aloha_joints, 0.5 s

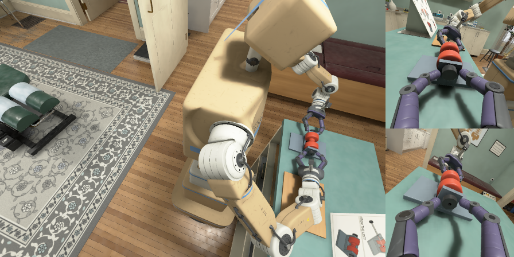R joints 45 21 -74 78 -21 20 105, 404 73 911, 11 97 -21, 91 -1 41, 34, tips 0 -25 146, 0 25 146. L joints 63 36 -90 39 -65 76 100, 407 214 910, -6 -98 -21, -97 2 23, 34, tips 0 26 145, 0 -25 146. Torso joints 531. Base. Camera 21 -482 1656, -19 53 -82, 93 37 2
[1.094, 0.626, -1.566, 0.688, -1.133, 1.328, 1.752, 0.27, 0.000, 0.026, 0.145, 0.000, -0.025, 0.146, 0.792, 0.367, -1.295, 1.358, -0.362, 0.343, 1.825, 0.27, 0.000, -0.025, 0.146, 0.000, 0.025, 0.146, 0.531, 0.000, 0.000, 0.000]

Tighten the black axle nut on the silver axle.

[1.152, 0.448, -1.970, 0.419, -0.848, 1.728, 2.402, 0.28, 0.000, 0.027, 0.145, 0.000, -0.026, 0.146, 0.756, 0.396, -1.410, 1.408, -0.104, 0.321, 1.369, 0.28, 0.000, -0.025, 0.146, 0.000, 0.026, 0.147, 0.532, 0.000, 0.000, 0.000]
